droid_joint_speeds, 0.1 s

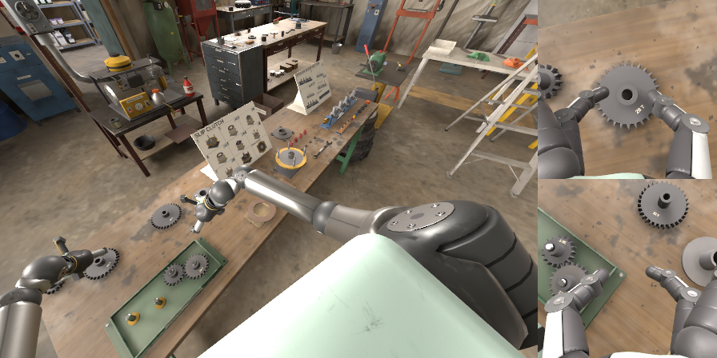R joints 29 21 -35 91 -62 -40 135, 583 -9 140, 34 50 -80, 86 -52 5, 46, tips 0 -32 144, 23 103 129, 0 31 146, -23 103 129. L joints 20 25 -8 73 -32 -52 130, 689 367 70, 55 5 -84, 3 -100 -4, 46, tips 0 33 145, 23 -102 130, 0 -31 147, -23 -102 130. Torso joints 934. Base. Camera 121 -42 799, 55 -36 -75, -55 -84 0

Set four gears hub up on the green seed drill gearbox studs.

[0.00, 0.00, 0.00, -0.01, 0.00, 0.00, 0.00, 0.64, 0.000, 0.000, 0.000, 0.000, 0.000, 0.000, 0.000, 0.000, 0.000, 0.000, 0.000, 0.000, -0.05, 0.00, -0.08, -0.11, 0.17, 0.14, -0.09, 0.65, 0.000, -0.017, 0.001, 0.000, 0.000, 0.000, 0.000, 0.020, -0.003, 0.000, 0.000, 0.000, 0.000, 0.000, 0.000, 0.00]
